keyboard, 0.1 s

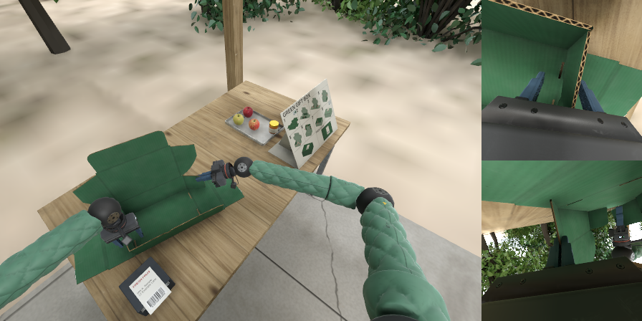R -192 767 587, -95 30 -4, 4 0 -100, 2. L -424 810 334, 0 100 0, -85 0 -52, 64. Base. Camera 843, -1 74 67, 100 1 0

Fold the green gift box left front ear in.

R> x2 L> a4 f3 w7
